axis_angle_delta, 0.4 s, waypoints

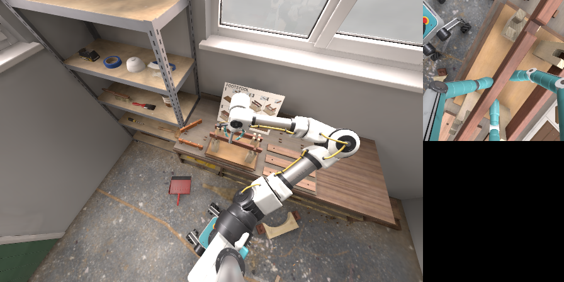R 322 -447 229, 0 0 -100, 34 -94 0, 32, tips 0 -7 200, 25 16 199, -25 16 199. Base. Head -50 60. Camera 145 -54 949, 32 -38 -87, -77 -64 0

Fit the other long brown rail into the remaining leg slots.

position: 0.0 0.3 -0.4; rotation: 0.23 0.91 0.35 1.4; gripper: 1.7; thumb: 0.0 1.3 -0.5; index: -0.2 -0.8 -0.1; middle: 0.1 -0.7 -0.1
base: -0.1 -0.1 0.0
